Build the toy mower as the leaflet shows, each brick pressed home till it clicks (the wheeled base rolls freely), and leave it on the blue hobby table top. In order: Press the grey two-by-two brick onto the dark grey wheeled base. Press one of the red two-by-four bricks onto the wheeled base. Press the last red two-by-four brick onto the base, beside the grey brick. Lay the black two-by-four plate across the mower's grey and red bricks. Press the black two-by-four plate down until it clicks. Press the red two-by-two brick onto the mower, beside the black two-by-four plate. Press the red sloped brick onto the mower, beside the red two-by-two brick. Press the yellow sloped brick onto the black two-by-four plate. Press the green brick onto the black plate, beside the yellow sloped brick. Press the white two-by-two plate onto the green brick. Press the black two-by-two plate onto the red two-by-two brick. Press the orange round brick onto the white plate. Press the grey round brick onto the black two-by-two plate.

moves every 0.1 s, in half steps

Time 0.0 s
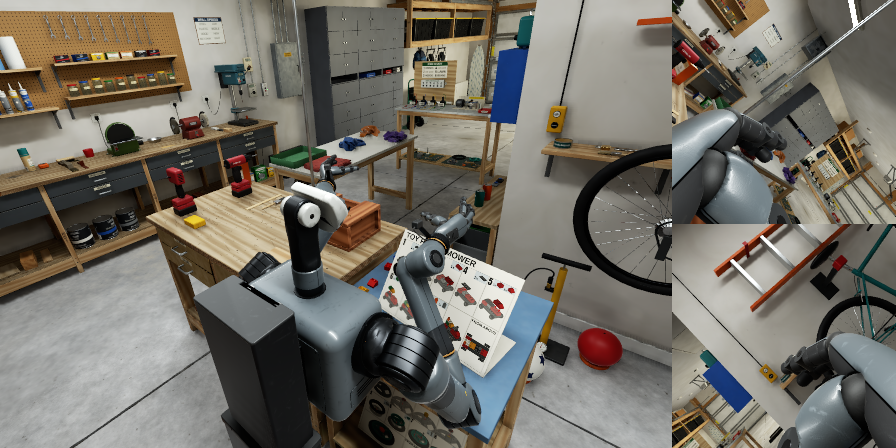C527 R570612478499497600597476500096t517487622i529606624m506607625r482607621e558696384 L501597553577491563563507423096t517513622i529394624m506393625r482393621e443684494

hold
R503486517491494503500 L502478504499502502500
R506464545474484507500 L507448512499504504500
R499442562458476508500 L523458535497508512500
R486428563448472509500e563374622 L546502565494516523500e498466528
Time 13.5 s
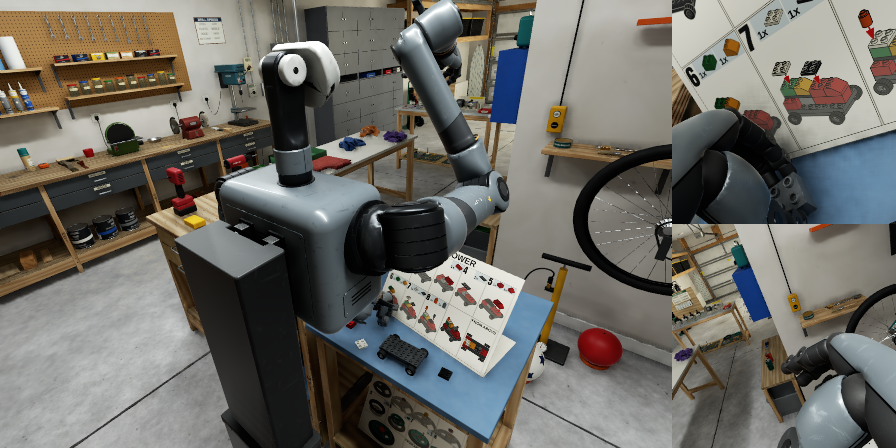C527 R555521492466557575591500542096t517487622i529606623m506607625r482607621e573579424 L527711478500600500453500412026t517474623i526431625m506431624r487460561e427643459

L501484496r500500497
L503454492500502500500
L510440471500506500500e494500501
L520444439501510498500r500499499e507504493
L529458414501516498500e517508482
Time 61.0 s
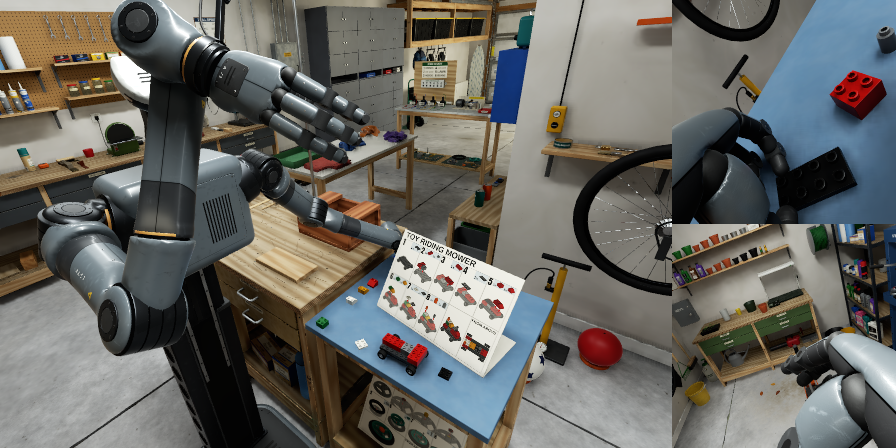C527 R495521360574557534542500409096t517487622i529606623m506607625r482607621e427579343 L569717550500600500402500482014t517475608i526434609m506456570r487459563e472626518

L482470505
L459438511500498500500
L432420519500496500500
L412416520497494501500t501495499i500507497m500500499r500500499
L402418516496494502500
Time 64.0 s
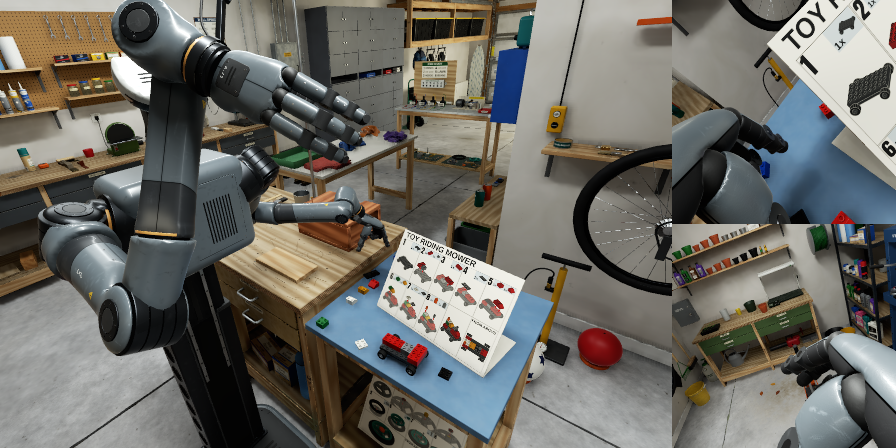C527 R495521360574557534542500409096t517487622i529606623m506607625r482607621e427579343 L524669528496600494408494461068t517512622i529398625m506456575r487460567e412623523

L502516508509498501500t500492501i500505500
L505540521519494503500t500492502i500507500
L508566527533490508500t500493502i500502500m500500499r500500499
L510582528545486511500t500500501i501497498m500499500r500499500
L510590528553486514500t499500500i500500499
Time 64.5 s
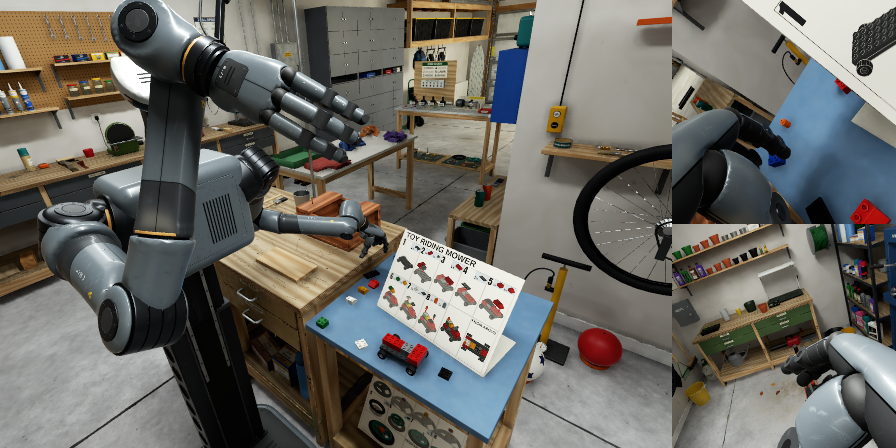C527 R495520360574557534542500409096t517487622i529606623m506607625r482607621e427579343 L525681534490598516411498454057t517504624i528404626m506456575r487460566e418629519

L510592528555486515500t500501499
L509588523546488514500t500500499i500503500e557532476
L507582514534492511500t500497500m500501500r500501500e551524481
L503556509520494506500i500503500
L502524504t500489502i499511501m500501497r500500498
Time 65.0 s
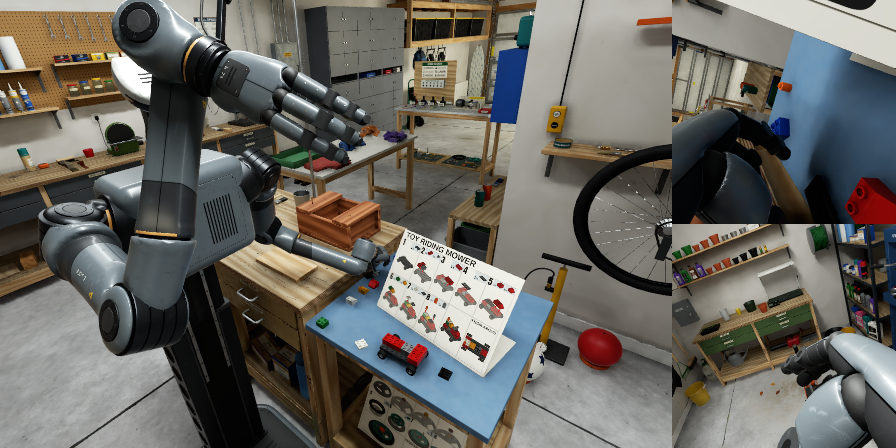C527 R495521360574557534542500409096t517487622i529606623m506607625r482607621e427579343 L527702541476585547416506447054t517502624i528407625m506456575r487460567e431637512

L500504500501500498500t500498500i500500499m500500499r500499500
Lt500496500i500504500r500500499
Lt500505499i501493500m500500502r500500501
L496512507t500507499i501492500m500500501
L492528516
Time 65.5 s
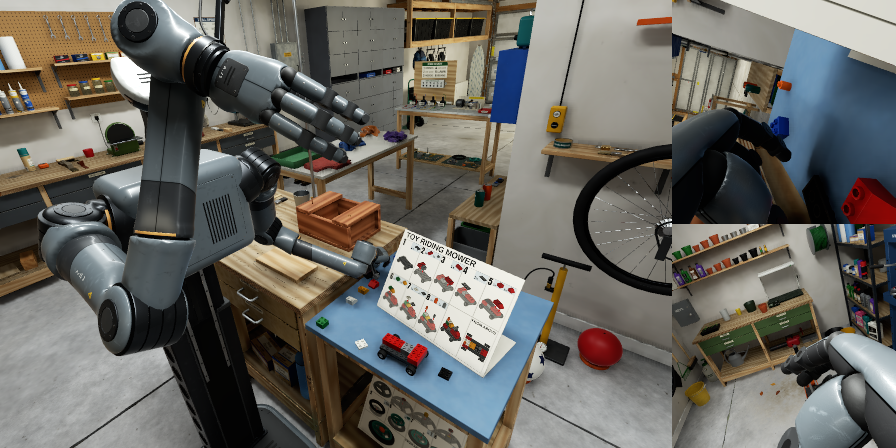C527 R495521360574557534542500409096t517487622i529606623m506607625r482607621e427579343 L526704541477585548416507447053t517501624i528407626m506457575r487459566e431637512

L490534518499500502500
L494530513t500502500
L498524506i500499500
L499518502
L500510500
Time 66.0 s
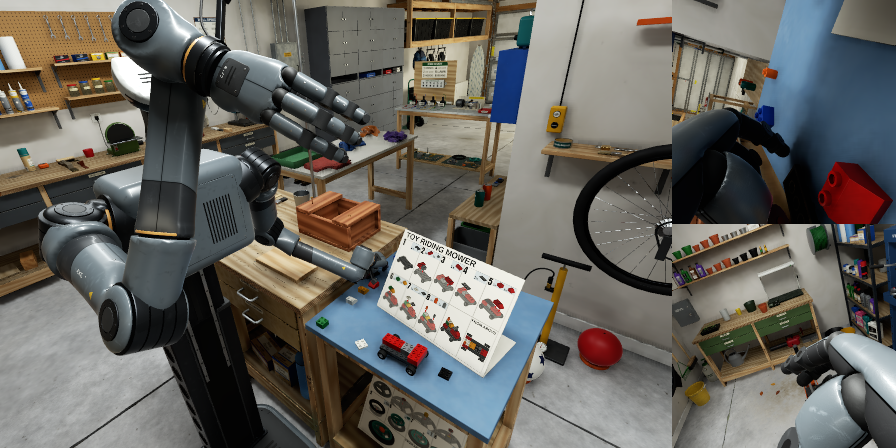C527 R495521360574557534542500409096t517487622i529606623m506607625r482607621e427579343 L525711544476585547416506446059t517505624i528402625m506456575r487459567e432637512

hold
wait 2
L500500500
L500502500
L500504500
L498504499
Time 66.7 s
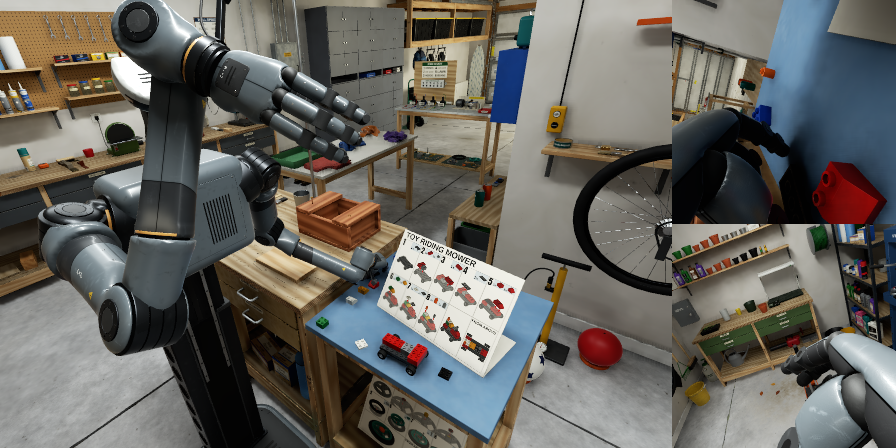C527 R495521360574557534542500409096t517487622i529606623m506607625r482607621e427579343 L525712544476585547416506446059t517505624i528402625m506456575r487459567e432637511

L498504499
L500504500
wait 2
Li500501500
Lt500496500i500505500
hold
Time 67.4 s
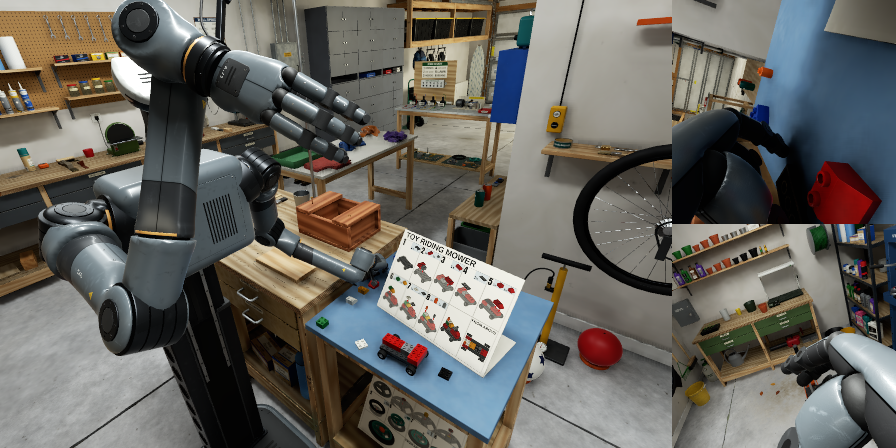C527 R495521360574557534542500409096t517487622i529606623m506607625r482607621e427579343 L525713544476585547416506446057t517504624i528404625m506456575r487459567e433637511

Lt500496500i500504500
Lt500496500i500504500
Lt500496500i500505500
Lt500496500
Lt500497500i500505500
Lt500497500i500505500
Lt500497500i500505500
Lt500497500i500505500
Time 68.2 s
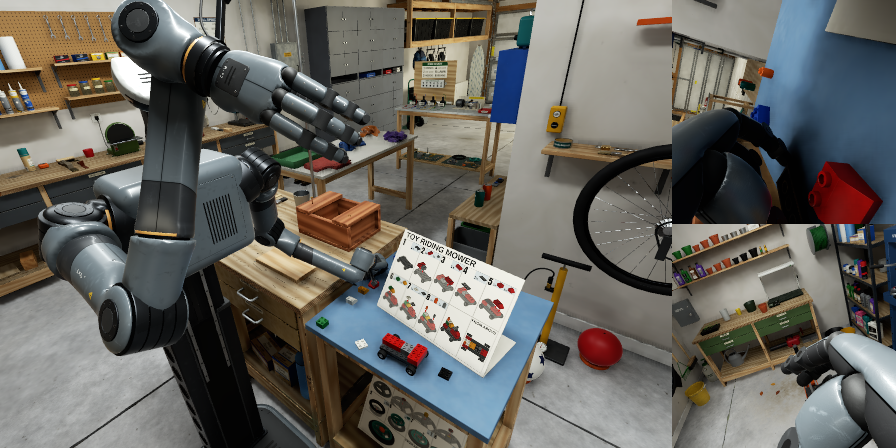C527 R495521360574557534542500409096t517487622i529606623m506607625r482607621e427579343 L525713544477585547416507446042t517494624i527415625m506456575r487459567e433637511

Lt500497500i500505500
Li500505500
Li500504500
Lt500492500i499509499m500500497r500500498
Lt501486499i499515498r500500497
Lt501485499i499515498m500500497
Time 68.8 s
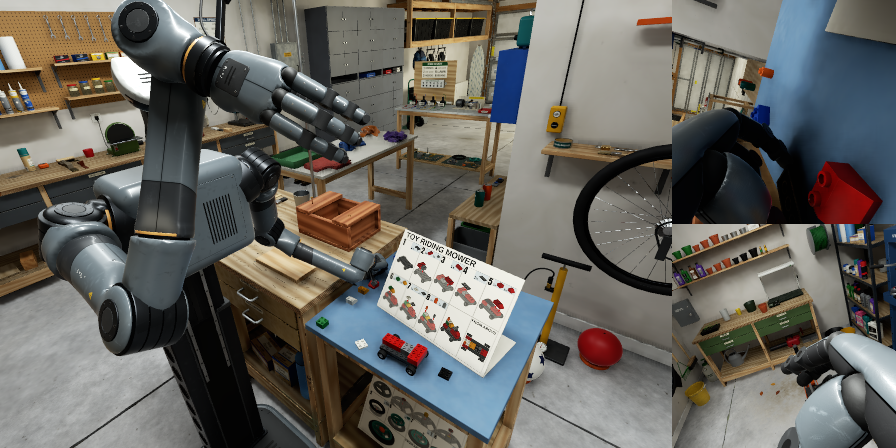C527 R495521360574557534542500409096t517487622i529606623m506607625r482607621e427579343 L525713544477585547416507446039t516493624i527418625m506456573r487459565e433637511

Lt502484499i499516498m500500497r500500497
Li499517498m500500497r500500497
Lm500500497r500500497
Lm500500497r500500497
hold
L500498500m500500497r500499497
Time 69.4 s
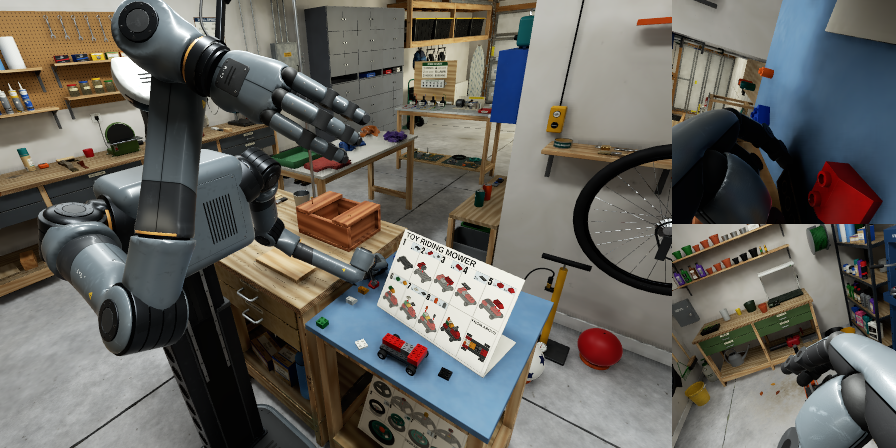C527 R495521360574557534542500409096t517487622i529606623m506607625r482607621e427579343 L525713544477585547416507446038t516492624i527418625m506456567r487459560e433637511

L500494500
L500488500
L500482500m500499498r500499499
L499460494498500499500
L498428489496502499500
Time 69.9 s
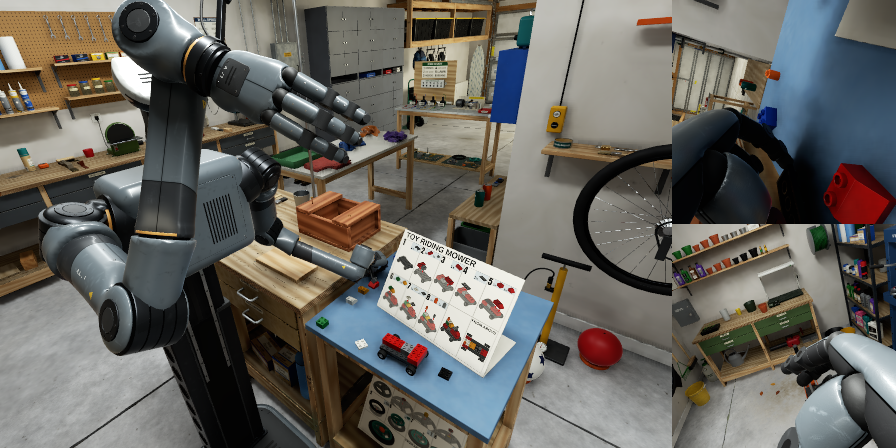C527 R495521360574557534542500409096t517487622i529606623m506607625r482607621e427579343 L525708543477585547416507446039t516492624i527419625m506455564r487458557e431637512

L497402476484510499500e460476524
L498390460469518496500e452466532
L493394442457524495500e450464531
L489402430452526496500e454466529
L487420419446526497500e462466525
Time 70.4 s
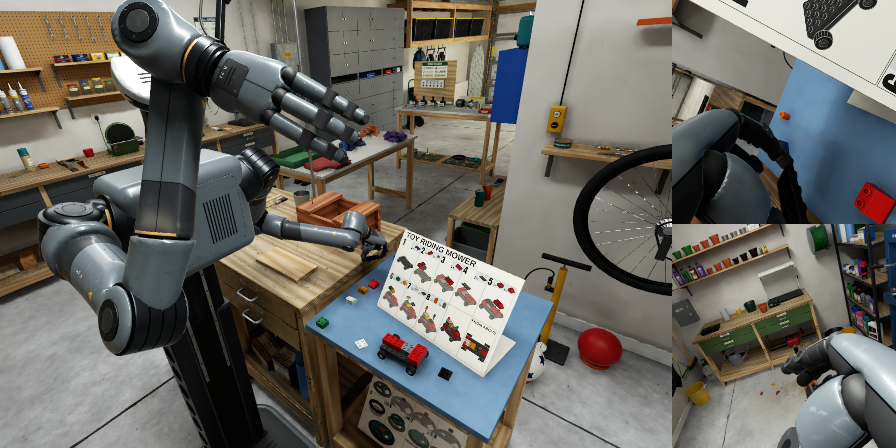C527 R495521360574557534542500409096t517487622i529606623m506607625r482607621e427579343 L524682531486596524408496461039t516492624i527419625m506455564r486458557e418629519

L484440412443526498500
L481460410442526500500
L477476409441526501500
L474492410441526501500
L473506412442526500500
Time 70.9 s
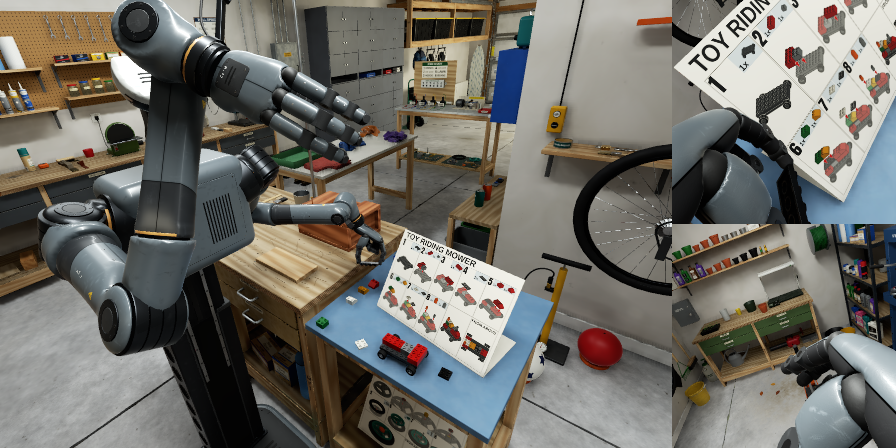C527 R495521360574557534542500409096t517487622i529606623m506607625r482607621e427579343 L518672505486596477402484491039t516492624i527419625m506455564r486458557e411622522

L474522413443528502500
L476540414445528504500
L478560418445530504500t504484499
L479578423445532506500e541534486
L485596432449532507500e563548478
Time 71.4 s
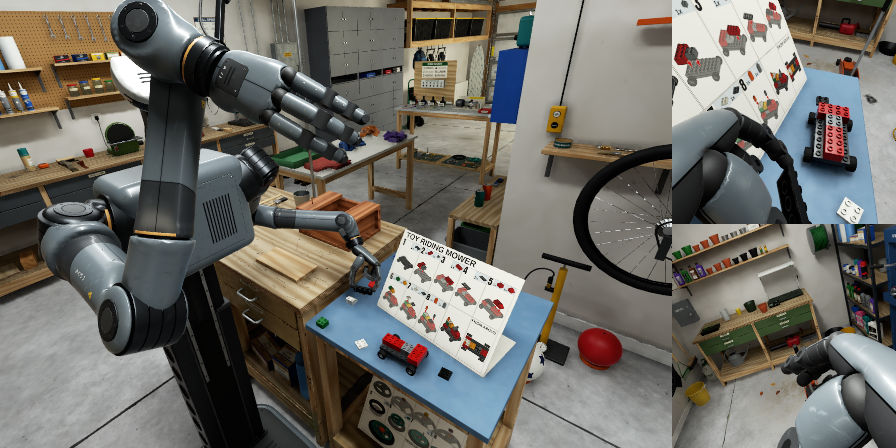C527 R495521360574557534542500409096t517487622i529606623m506607625r482607621e427579343 L511683482472574439405485526039t517492624i527419625m506455564r486458557e414625521

L489612442454530508500e582554471
L492610458464524507500
L495596475477518506500
L496562488489510502500
L498526496497504501500
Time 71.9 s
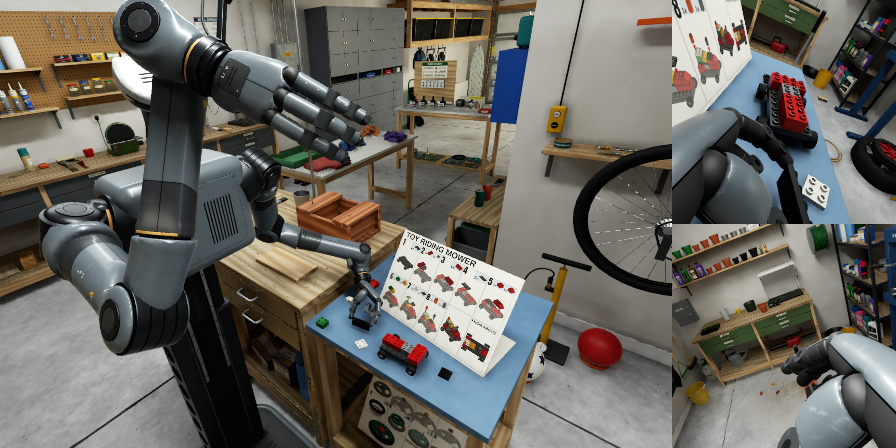C527 R496521360574557534542500409096t517487622i529606623m506607625r482607621e427579343 L509707471455552428413491548039t518492624i527419625m506455564r486458557e433636514

hold
Lt501484499
hold
hold
L500502500
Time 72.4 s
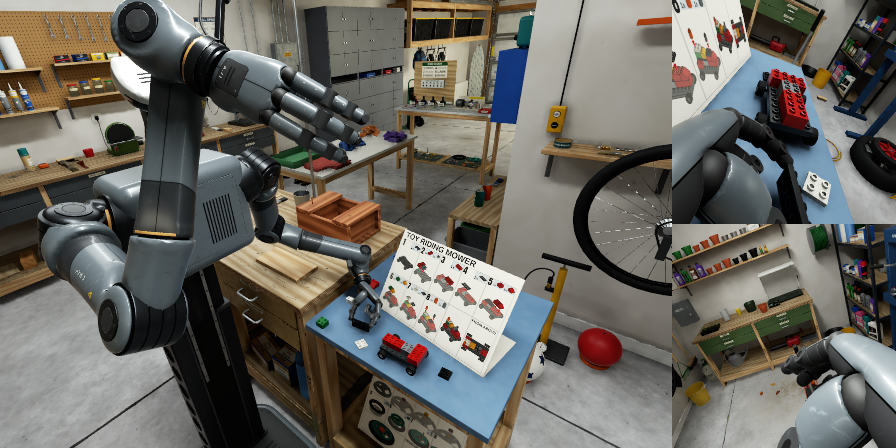C527 R495521360574557534542500409096t517487622i529606623m506607625r482607621e427579343 L508708471454553428413491549039t517492624i527419625m506455564r486458557e434636513

L500506500
L498510499
L500510500
L500508500
hold
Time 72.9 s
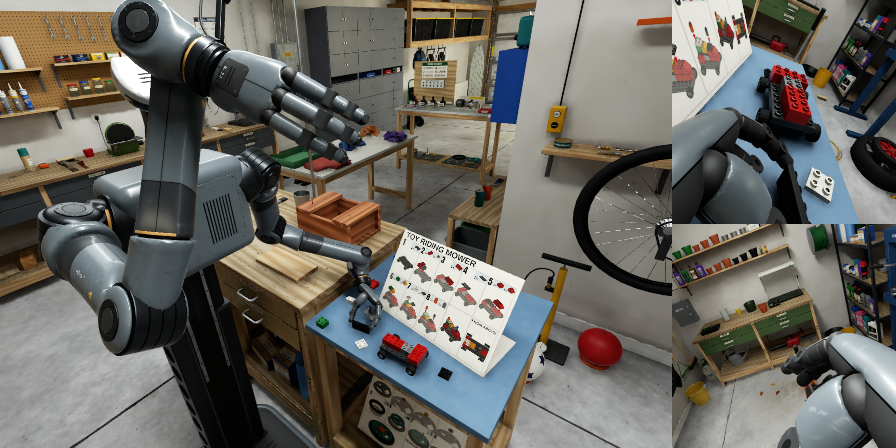C527 R495521360574557534542500409096t517487622i529606623m506607625r482607621e427579343 L508710471454553428413491549039t516492624i527419625m506455564r486458557e435637513

L500504500
L500504500
L500504500
L500500500
hold
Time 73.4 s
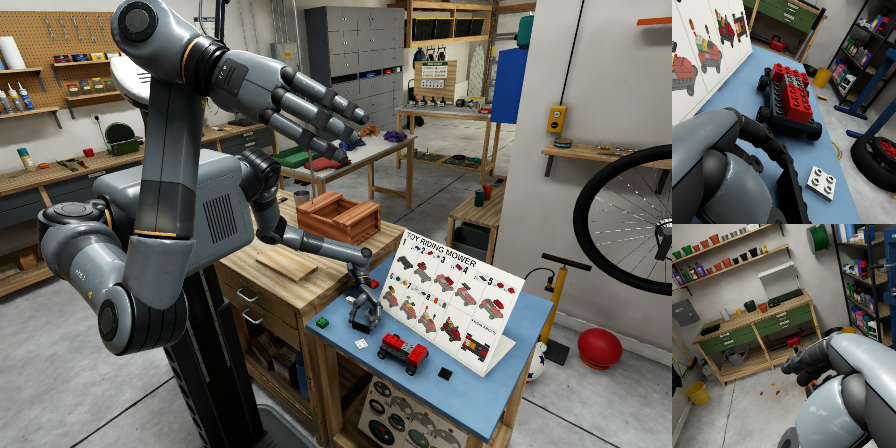C527 R495521360574557534542500409096t517487622i529606623m506607625r482607621e427579343 L508711471454553428413491549039t517492624i527419625m506455564r486458557e435637513

hold
hold
hold
hold
Lt502488500i499511499
Lt501497500i500503500
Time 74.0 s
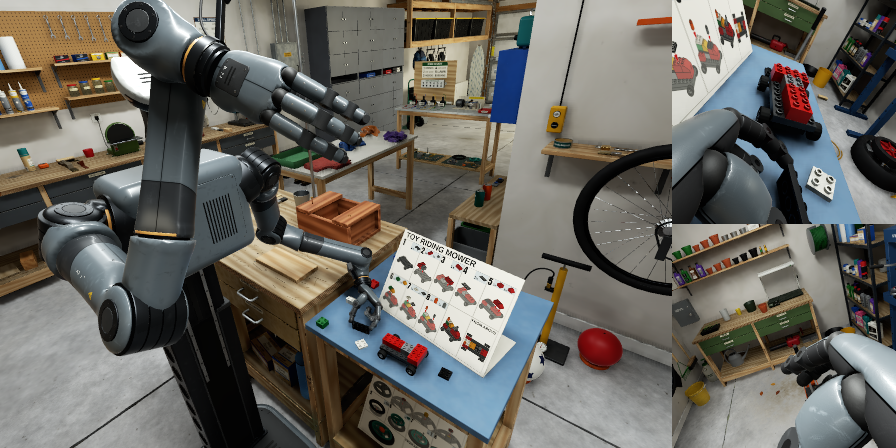C527 R495521360574557534542500409096t517487622i529606623m506607625r482607621e427579343 L508711471454553428413491549039t517493624i527418625m506455564r486458557e435637513

Lt500501500i500499500
Lt500501500i500499500
Lt500502500i500498500
Lt500502500i500498500
Lt500506500i501492500m500501502r500501502
Lt500511500i501487500m500500506r500501505
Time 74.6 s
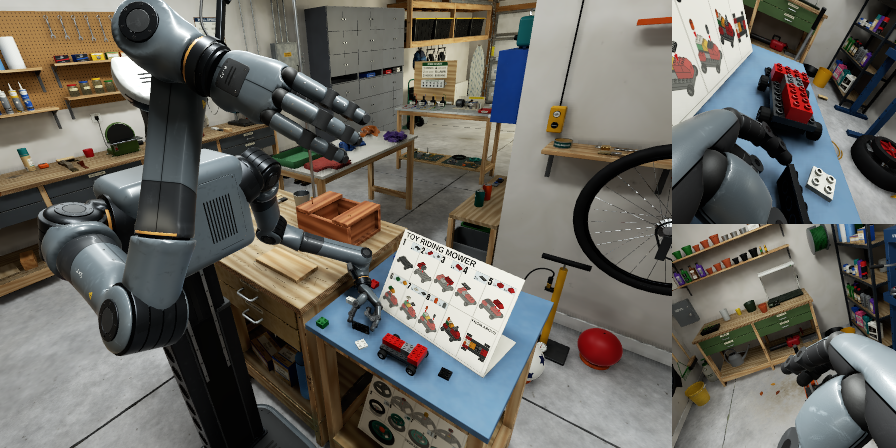C527 R495521360574557534542500409096t517487622i529606623m506607625r482607621e427579343 L508711471454553428413491549049t517499624i527411625m506456565r487458558e435637513

Lt500508500m500501507r500501505
Lt500503500m500501507r500501506
Li500499500m500500505r500501505
Lm500500504
Lr500500502
Lm500500501
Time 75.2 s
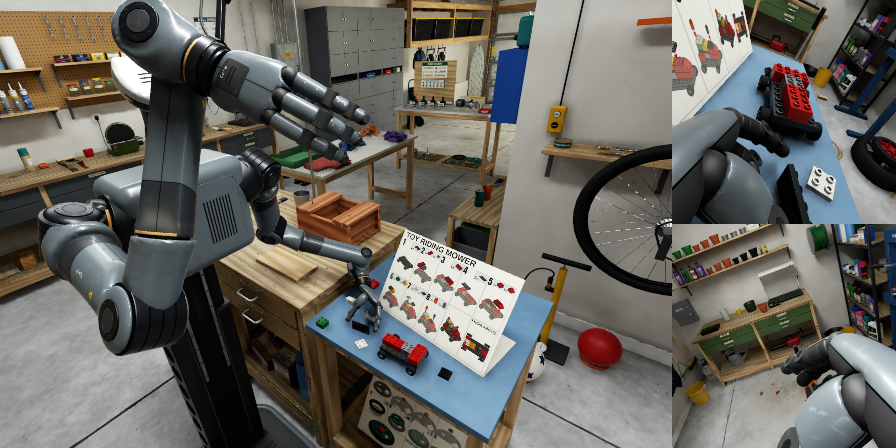C527 R495521360574557534542500409096t517487622i529606623m506607625r482607621e427579343 L508711471454553428413491549058t517504624i528403625m506457575r487460566e435637513

L500498500
L500492500
L500486500
L498478499
L504468498503500499500
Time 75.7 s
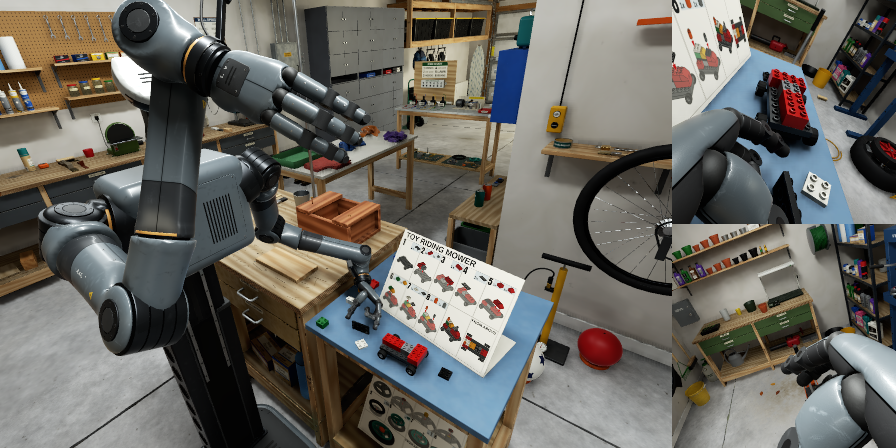C527 R495521360574557534542500409096t517487622i529606623m506607625r482607621e427579343 L508707471454553429413491549058t517504624i528403625m506457575r487460567e434636513

L524456490512500496500
L549444478523502491500
L570438465538504487500
L583436455548504482500
L585438449551504479500
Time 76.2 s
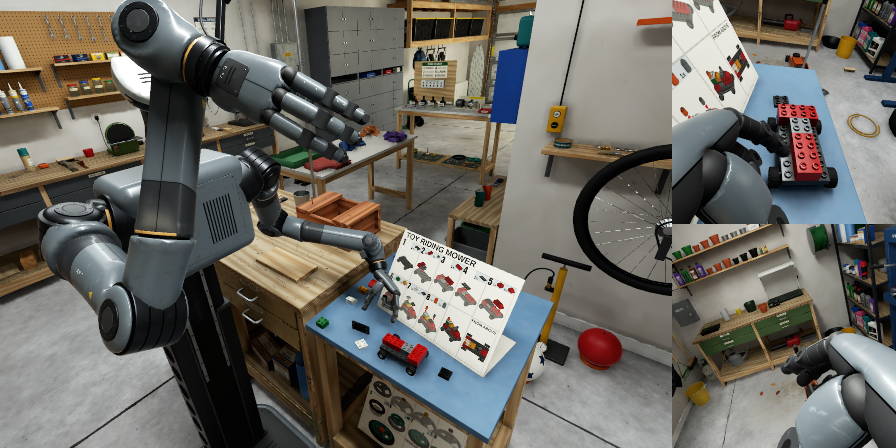C527 R495521360574557534542500409096t517487622i529606623m506607625r482607621e427579343 L525692464460577450413486547058t517504624i528403625m506457575r487460567e436633519

L583442445550506476500e563504496
L579446444551508474500
L575448442551508474500
L567450437551506471500
L550454430549506470500
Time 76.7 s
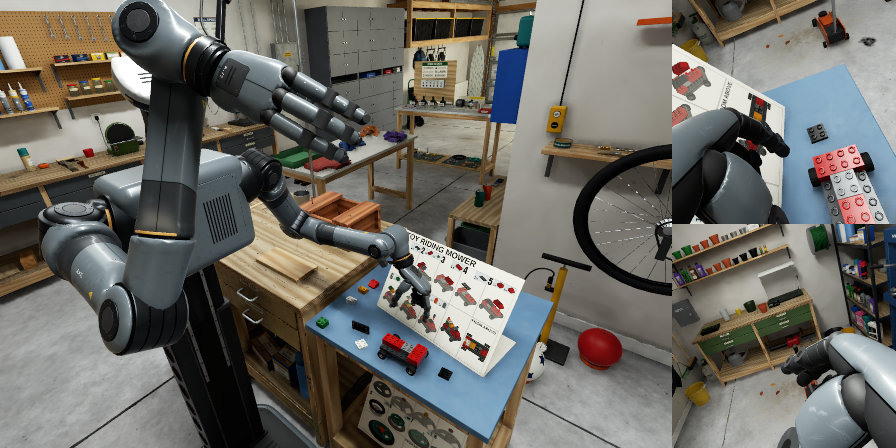C527 R495521360574557534542500409096t517487622i529606623m506607625r482607621e427579343 L545679449480598493412485545058t517504624i528403625m506457575r487460567e456634515

L508466423548508468500
L464482428547508466500
L425506454545508465500
L404526488546508464500
L399542521545506463500
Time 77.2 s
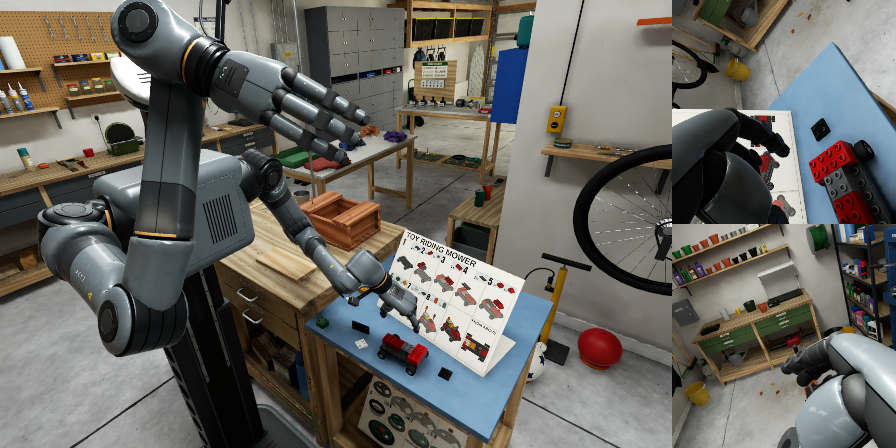C527 R495521360574557534542500409096t517487622i529606623m506607625r482607621e427579343 L531679439512593536412493546058t517504624i528403625m506457575r487460567e459637510

L403550543542504463500
L412558559539504464500
L419564566539504464500e457484536
L426566571537502467500e468484529
L434564573532500471500
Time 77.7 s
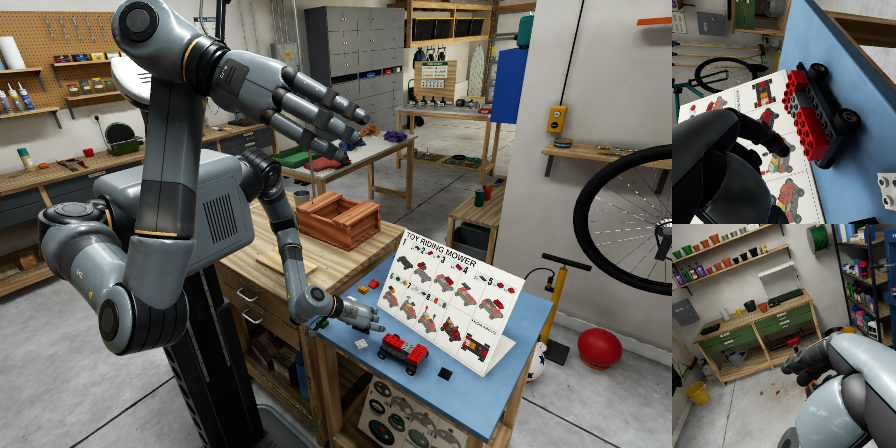C527 R495521360574557534542500409096t517487622i529606623m506607625r482607621e427579343 L510694456539567563412506548058t517504624i528403625m506457575r487460567e446634518

L447562563523500477500
L463554547516500484500
L482530527
L494510508
L500502500502500501500
